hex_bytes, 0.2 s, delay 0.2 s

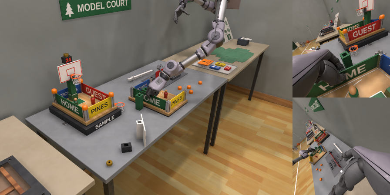R 318 344 2059, 33 48 -81, -90 43 -11, 96, tips 15 -12 123, 26 105 124, 5 106 125, -16 106 122, -40 102 103. L 27 670 1221, -28 95 15, 64 7 77, 3, tips 15 -39 124, 21 -56 126, 5 -56 125, -12 -42 56, -28 -39 51. Base. Camera 753, 0 49 87, 100 -1 0

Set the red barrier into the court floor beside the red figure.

8008008008008008000008008008008008008008008008008008008008008008008B485E6807D27F5858DD57FF8357FF8037D17FF8007CF7FF8008088277FF808829800800800
